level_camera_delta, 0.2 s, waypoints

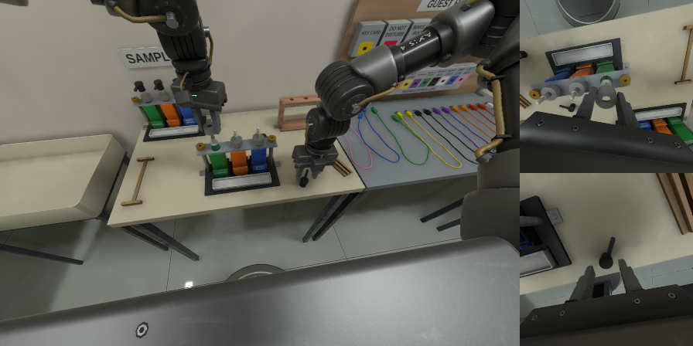R 151 459 321, 0 100 0, 99 0 11, 43. L -138 313 380, 0 100 -1, -97 0 24, 35. Base. Camera 1316, 0 81 58, 100 0 0

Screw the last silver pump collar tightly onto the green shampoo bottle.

R500500500 L500520499500500500495 B500500500
